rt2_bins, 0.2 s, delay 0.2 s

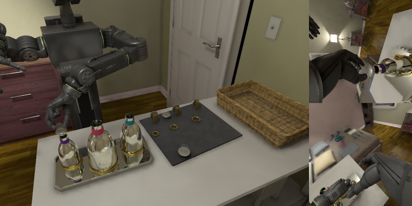R 443 -268 376, 55 57 -61, 44 -82 -37, 81, tips 13 -10 103, 18 89 104, 3 90 105, -11 90 102, -24 88 86. L 542 -171 207, 55 -20 -81, 34 94 0, 19, tips 12 -24 104, 20 -56 105, 5 -55 105, -8 -36 47, -18 -35 43. Base. Camera 1203 -150 673, -73 41 -55, 49 87 0

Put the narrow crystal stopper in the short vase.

0 128 128 128 128 128 128 0 128 128 128 128 128 128 128 128 128 128 128 128 128 128 128 129 129 126 127 132 128 241 128 128 128 128 128 128 128 128 128 128 128 128 128 128 128 128 128 128
